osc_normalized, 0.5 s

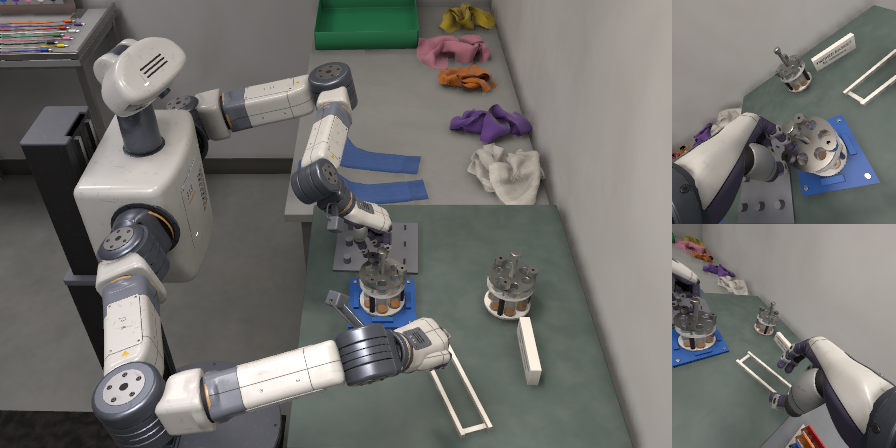R 559 -375 183, 0 31 -95, 82 54 18, 38, tips 14 20 125, 24 73 125, 6 73 125, -10 40 66, -22 39 60. L 491 -58 113, 0 0 -100, -98 -21 0, 0, tips 5 -36 124, 26 -58 126, 7 -45 71, -10 -41 64, -22 -40 58. Camera 495 -1082 1069, -6 76 -65, 100 4 -4

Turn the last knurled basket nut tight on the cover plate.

[0.000, 0.000, 0.000, 0.000, 0.000, 0.000, 0.20, 0.000, 0.000, 0.000, 0.000, 0.000, 0.000, 0.000, 0.000, 0.000, 0.000, 0.000, 0.000, 0.000, 0.000, 0.000, 0.000, 0.000, 0.000, 0.000, 0.000, 0.000, 0.76, 0.014, 0.111, 0.012, -0.015, -0.103, 0.019, 0.000, 0.000, 0.000, 0.000, 0.000, 0.000, 0.000, 0.000, 0.000]
